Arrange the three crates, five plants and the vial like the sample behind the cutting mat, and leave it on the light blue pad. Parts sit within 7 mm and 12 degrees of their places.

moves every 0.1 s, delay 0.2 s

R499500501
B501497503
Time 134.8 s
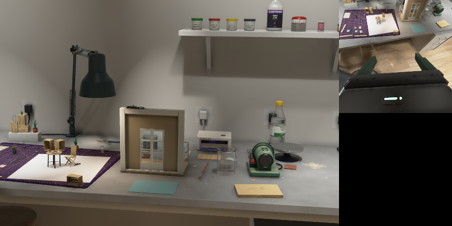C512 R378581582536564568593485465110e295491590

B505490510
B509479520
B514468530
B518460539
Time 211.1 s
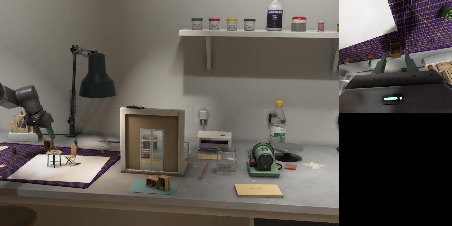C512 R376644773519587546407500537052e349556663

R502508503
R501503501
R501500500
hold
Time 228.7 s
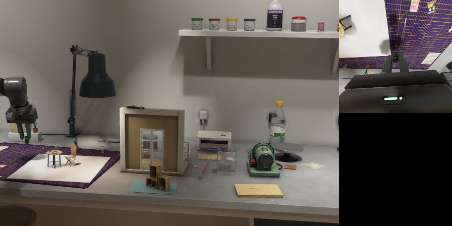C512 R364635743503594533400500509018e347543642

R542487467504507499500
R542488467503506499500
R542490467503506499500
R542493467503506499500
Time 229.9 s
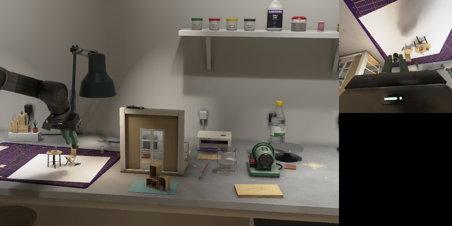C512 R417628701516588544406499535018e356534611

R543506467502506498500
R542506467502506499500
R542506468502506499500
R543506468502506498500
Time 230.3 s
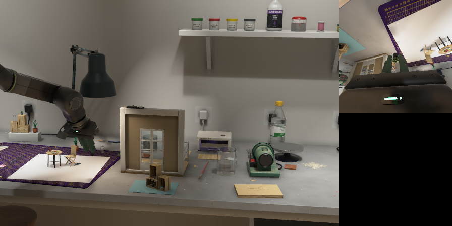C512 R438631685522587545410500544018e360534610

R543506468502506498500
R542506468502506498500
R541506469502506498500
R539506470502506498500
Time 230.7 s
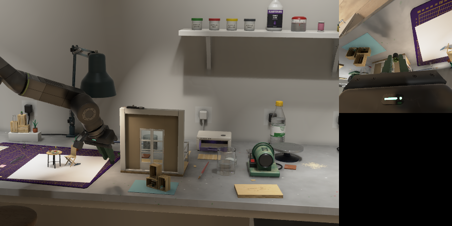C512 R457634670527584546415499552018e367536611

R536505472501505499500
R532504475501504499500
R528504480501504498500
R523505486501504498500
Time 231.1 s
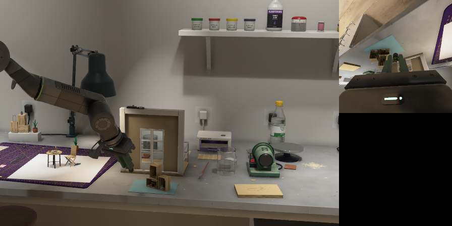C512 R474637658532583546419500558018e377538611

R518505494
R514504500
R510505506
R508505509
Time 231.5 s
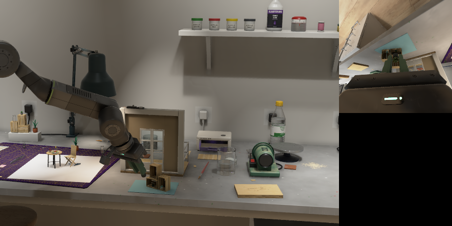C512 R484639653536582545421500562018e385540611

R506504509
R504503506501501500500
R502501504
R501500502
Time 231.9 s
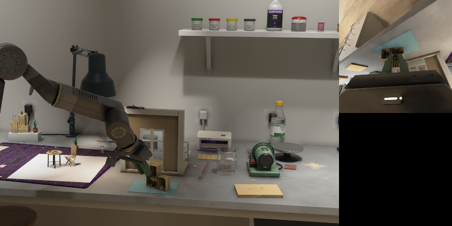C512 R487642656536582545421500562018e389542614

hold
hold
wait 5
R498499501
hold
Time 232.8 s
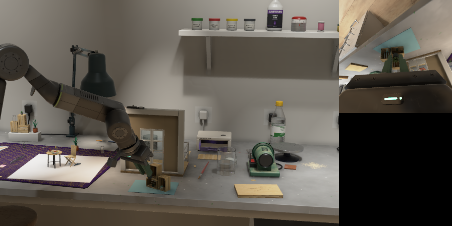C512 R488642657536581546422500562018e390543614

hold
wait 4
R501500502
R502500504
R504500506
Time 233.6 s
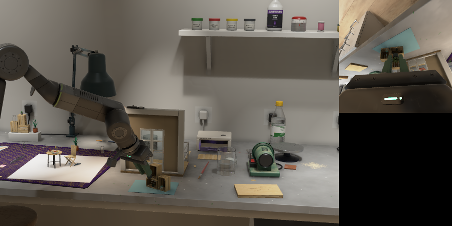C512 R488642657536581546422500562018e390543614

R505500508
R505500508
R505500507
R503500504
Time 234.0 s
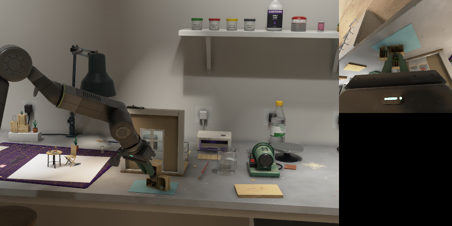C512 R490642659536581546422500562018e392544616

R501500502
hold
R499500500500500500504
hold
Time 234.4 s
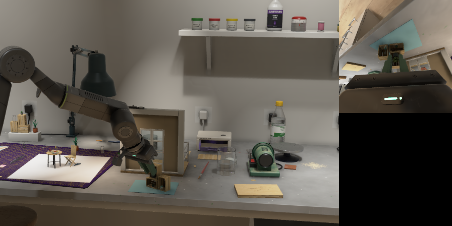C512 R491643662536581546422500562018e393545617

hold
hold
hold
hold
hold
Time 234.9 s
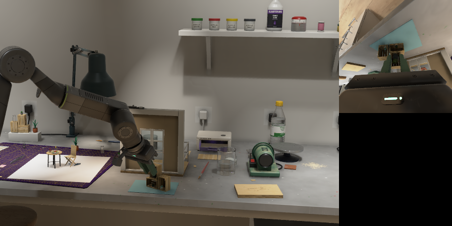C512 R491643662536581546422500562022e393545617

R497498497
R494497495
R488495494
R481495495
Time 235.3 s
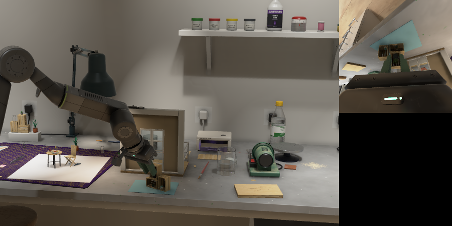C512 R491643661536581546422500562022e393545617

R472494503499501500500
R464494513499502500500
R460494523499503500500
R458496529500504500500
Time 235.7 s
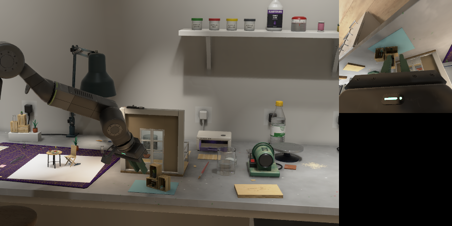C512 R483641660536582545422500563022e386542615

R456496533500504500500
R456496533500503500500
R457496534500503501500
R457496534500503501500
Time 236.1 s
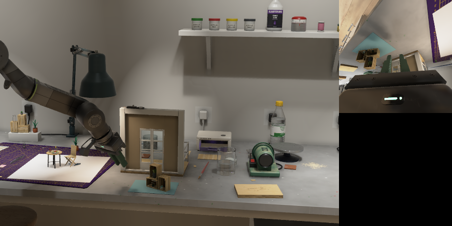C512 R463639674539582542426500567022e373538616

R458495535500503500500
R459494536501503500503
R462494538501503500500
R465493540501503500500
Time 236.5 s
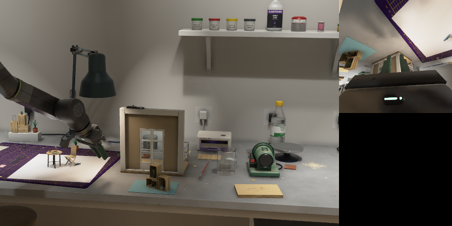C512 R445637690540582540429501571022e364536617

R470492543500503500500
R475491546500502501503
R483491549
R490493551499499502500
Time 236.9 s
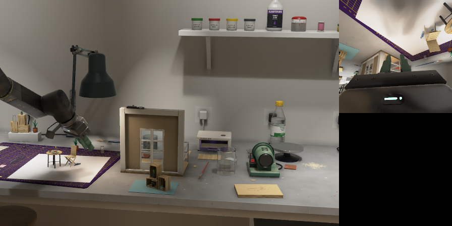C512 R431634708542582538432501574025e361537622

R495498552
R499502553499498502500
R502505552499497502500
R503508549499497502500
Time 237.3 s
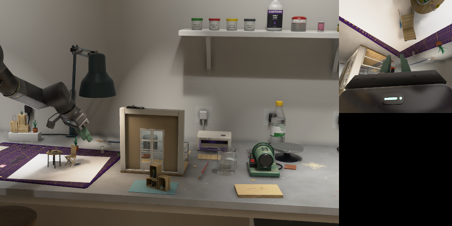C512 R427632731540584537432500573025e362541635

R503509544499498501500
R503508540499498501500
R503508534
R504509527500499501500
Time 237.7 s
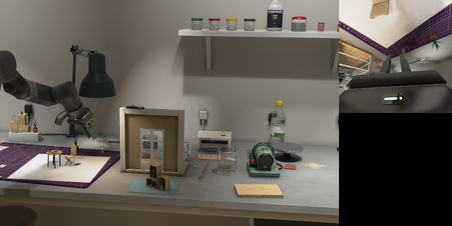C512 R429636752537586536429500571025e366551653

R504510519
R504511513500499500500
R504511508
R504512504
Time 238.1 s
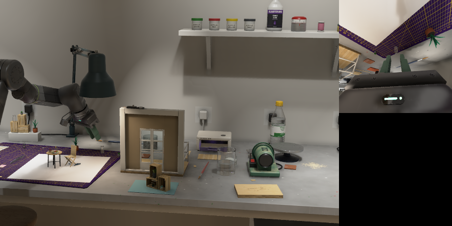C512 R430641763535587536428500570025e369559664

R503510502
R502507502
R501504501
R500502500
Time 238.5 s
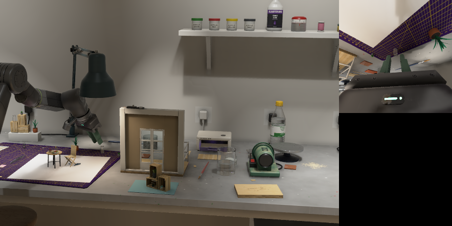C512 R432645765535587536428500569025e371562667

R500500500
hold
hold
hold
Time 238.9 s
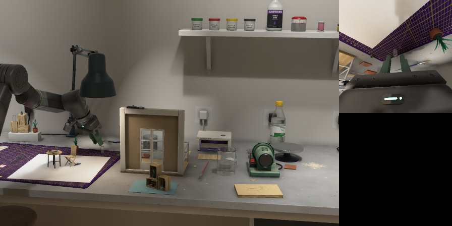C512 R432647766535587536428500569025e371563668

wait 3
R500499498
hold
R500499499
hold
hold
R501503501
R503507503
R505511505
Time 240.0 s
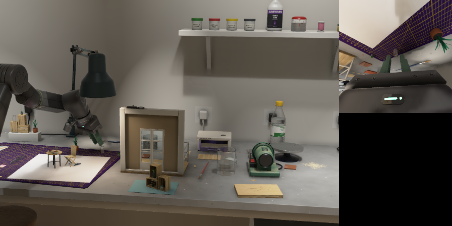C512 R433647765535587536428500569025e371563668

R505513506
R504510504
R502505502
R501501500
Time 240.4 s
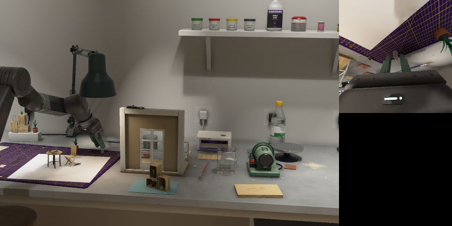C512 R434651768535587536428500569025e373567671

hold
R499499499500500500497
R499499499500500500496
hold
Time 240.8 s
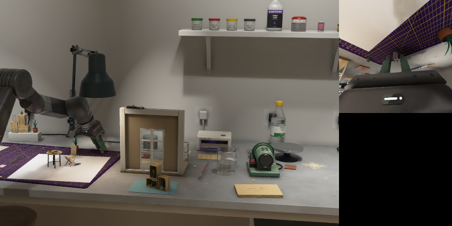C512 R435653768535587536428500569025e373568672

R500499499500500500497
hold
R500499499500500500497
hold
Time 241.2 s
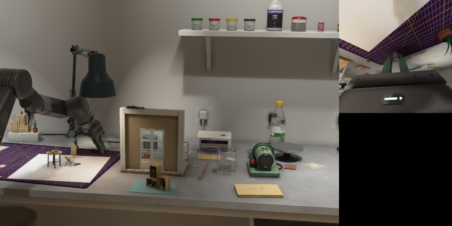C512 R435653768535587536428500569018e373568672

R499499500500500500497
hold
hold
R500499499
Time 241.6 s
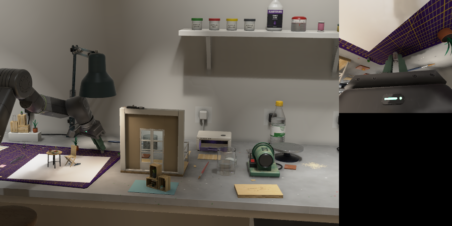C512 R435653768535587536428500569014e373568672

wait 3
R499495499
R498491497
R497484494
R495479489501499500500
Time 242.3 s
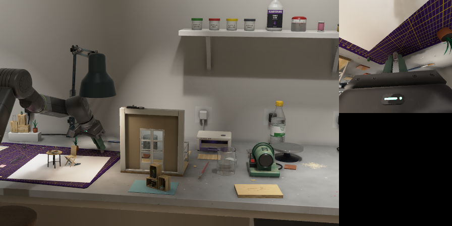C512 R435652768535587536428500569014e373568672

R492475480
R490474469501498499500
R489476460501497498500
R488478454501497498500
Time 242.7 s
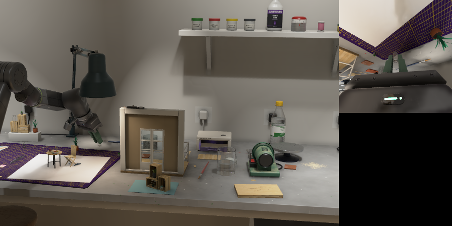C512 R433644763534586537427500569014e371561666

R488480451502497499500
R488481449502496499500
R489484448501496499500
R490488448501496499500
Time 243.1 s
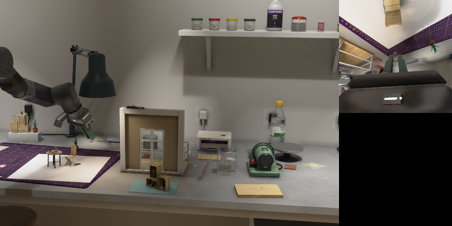C512 R427634742535584541424500565014e366547648

R495494448501494499500
R500499448501493499500
R508503449501492499500
R515504451500490500500
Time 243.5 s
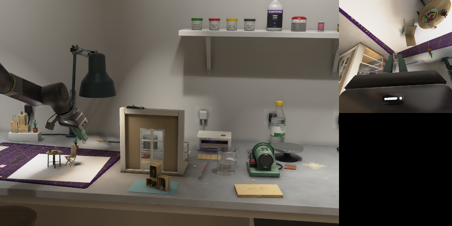C512 R424630719533583546419500558014e360538627

R524503454500489500500
R529501457499488500500
R534498460499486500500
R538496464499486500500
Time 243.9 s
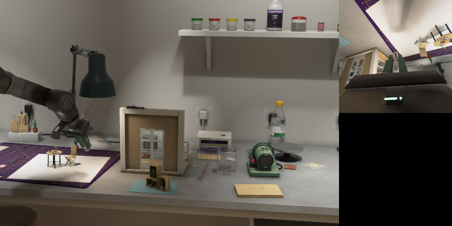C512 R430631700527582551412500547014e359535614

R541496467498486500500
R543496470498485500500
R545497473498485500500
R546497475498485500500
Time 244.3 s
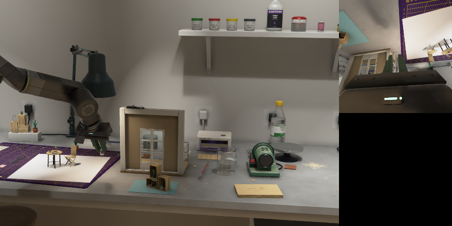C512 R446630684516583554404500528014e366536612

R547496476498485500500
R547496477498486500500
R547497477498486500500
R547497478498485499500
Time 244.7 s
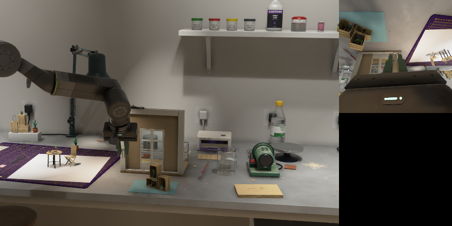C512 R469628671501584554400500503014e384541615

R547498479499486499500
R544500480499487500500
R541502481499488500500
R536503484499489499500
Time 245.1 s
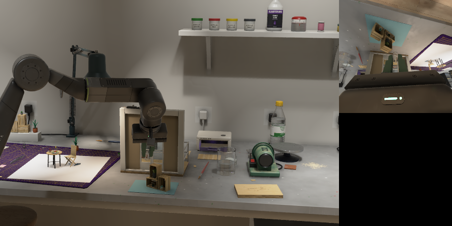C512 R490627662490585551402500481014e404551616

R527505488499491499500
R518507494499493499500
R509510499500496499500
R501512502
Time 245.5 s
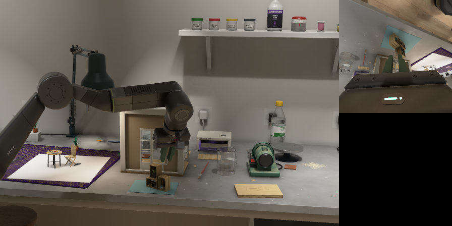C512 R504630655482586547406499466014e421564617

R496512504
R494511505500500500500
R495510505
R496508504
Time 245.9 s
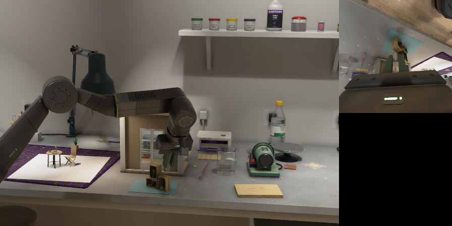C512 R505635656482586547407500464014e424567618

R497504502
R498501501
hold
R499500500
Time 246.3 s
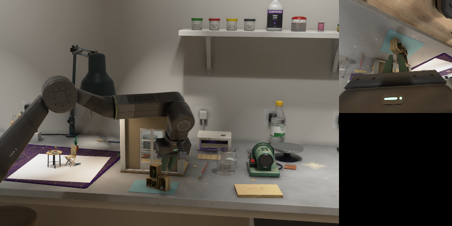C512 R504638658482586547407500464014e424567619

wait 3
R497501501
R496502502
R495503503
R495504503
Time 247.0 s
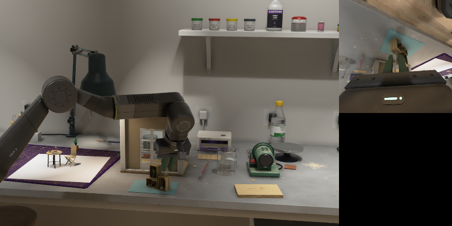C512 R504639658481586547407500464014e424567619

R496503502
R498502500
hold
R500500499500500500506
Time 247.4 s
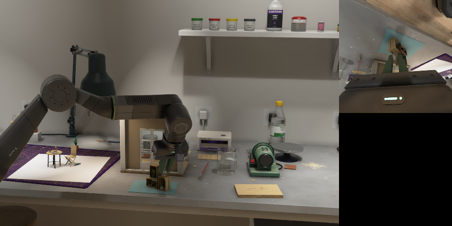C512 R502641660481586547407500464014e423566620

hold
hold
hold
hold
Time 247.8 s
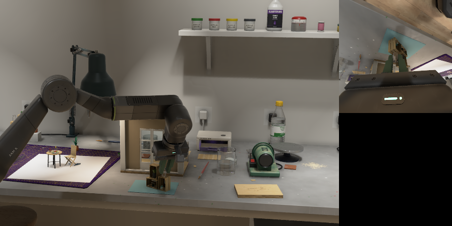C512 R502641659481586547407500464014e423567620

hold
R499496498
R500492495
R500487493
R497484492500502500500
